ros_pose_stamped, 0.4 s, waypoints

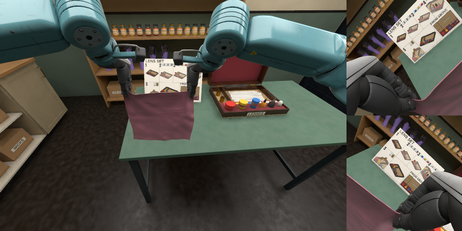R 505 -98 355, 1 8 -100, 100 0 1, 0, tips 13 39 125, 19 51 126, 4 49 124. L 507 110 370, -1 6 -100, -100 0 0, 0, tips 15 -41 125, 23 -47 125, 5 -47 126. Base. Head -5 42. Camera 131 -7 595, 74 -6 -67, -9 -100 0
right_pose: {position: {x: 0.5055, y: -0.0980, z: 0.3546}, orientation: {x: -0.708, y: -0.705, z: -0.030, w: 0.024}}
right_gripper: {position: 0.0000}
right_thumb: {thumb_x: 0.0132, thumb_y: 0.0390, thumb_z: 0.1254}
right_index: {index_x: 0.0188, index_y: 0.0506, index_z: 0.1256}
right_middle: {middle_x: 0.0037, middle_y: 0.0490, middle_z: 0.1244}
left_pose: {position: {x: 0.5066, y: 0.1096, z: 0.3705}, orientation: {x: -0.708, y: 0.706, z: 0.022, w: 0.019}}
left_gripper: {position: 0.0000}
left_thumb: {thumb_x: 0.0151, thumb_y: -0.0407, thumb_z: 0.1247}
left_index: {index_x: 0.0232, index_y: -0.0473, index_z: 0.1247}
left_middle: {middle_x: 0.0048, middle_y: -0.0470, middle_z: 0.1257}
base: {forward: 0.0000, left: 0.0000, turn_left: 0.000}
head: {pan: -0.086, tilt: 0.734}

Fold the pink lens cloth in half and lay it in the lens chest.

right_pose: {position: {x: 0.5043, y: -0.1019, z: 0.3670}, orientation: {x: -0.706, y: -0.708, z: -0.002, w: -0.002}}
right_thumb: {thumb_x: 0.0168, thumb_y: 0.0620, thumb_z: 0.1158}
right_index: {index_x: 0.0196, index_y: 0.0341, index_z: 0.1186}
right_middle: {middle_x: 0.0043, middle_y: 0.0444, middle_z: 0.1221}
left_pose: {position: {x: 0.5045, y: 0.1056, z: 0.3684}, orientation: {x: -0.708, y: 0.706, z: 0.001, w: 0.001}}
left_thumb: {thumb_x: 0.0170, thumb_y: -0.0607, thumb_z: 0.1167}
left_index: {index_x: 0.0197, index_y: -0.0354, index_z: 0.1197}
left_middle: {middle_x: 0.0047, middle_y: -0.0406, middle_z: 0.1223}
base: {forward: 0.0002, left: 0.0001, turn_left: 0.000}
head: {pan: -0.084, tilt: 0.733}
